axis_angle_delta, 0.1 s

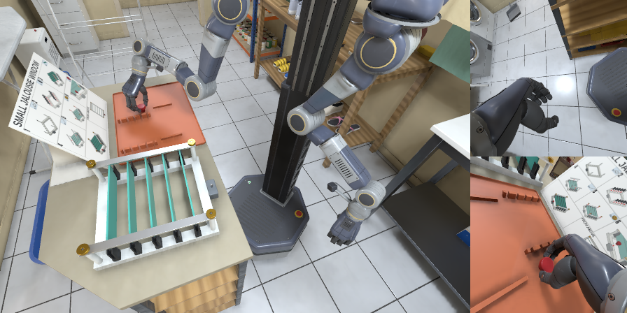R 270 -565 890, 0 0 -100, 99 12 0, 28, tips 16 23 124, 23 66 125, 6 67 125, -9 40 59, -21 39 54. L 150 348 706, -42 0 -91, -91 0 42, 38, tips 15 -20 124, 21 -73 125, 4 -74 125, -12 -74 122, -28 -76 110. Base. Camera 678 265 1547, -51 -39 -77, -62 79 1

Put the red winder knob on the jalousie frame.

right position: 0.1 0.1 2.4; rotation: 0.02 0.09 1.00 0.2; gripper: 1.3; thumb: 0.1 2.0 -0.6; index: -0.1 -0.9 -0.3; middle: 0.0 -1.1 -0.4; ring: -0.1 0.0 -0.2; little: 0.0 0.0 -0.1
left position: 0.0 0.0 0.0; gripper: 3.9; thumb: 0.0 0.0 0.0; index: 0.0 0.0 0.1; middle: 0.0 0.0 0.0; ring: 0.0 0.0 0.0; little: 0.0 0.0 0.0
base: 0.0 0.0 0.0
